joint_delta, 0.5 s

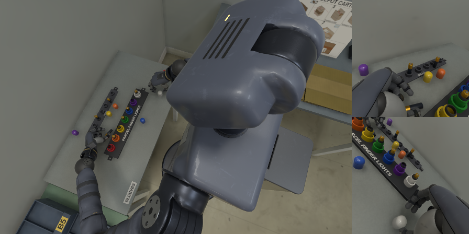R joints -14 47 -20 126 23 -55 21, 377 -229 917, 0 0 -100, 94 35 0, 37, tips 15 21 124, 24 73 125, 6 73 125, -10 40 66, -21 39 59. L joints 32 41 -62 83 94 -23 6, 519 98 896, -17 -68 -71, -97 24 0, 13, tips 15 -27 124, 15 -67 125, 7 -43 74, -10 -40 66, -22 -39 59. Torso joints 854. Base. Camera 96 153 1777, 14 -31 -94, -90 -44 0

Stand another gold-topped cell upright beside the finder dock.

R500500500500500500500501t501500500i500500500m500500500r500500500l500500500 L472473526457541500423499t500500501i500500501m499500500r500500501l501500500
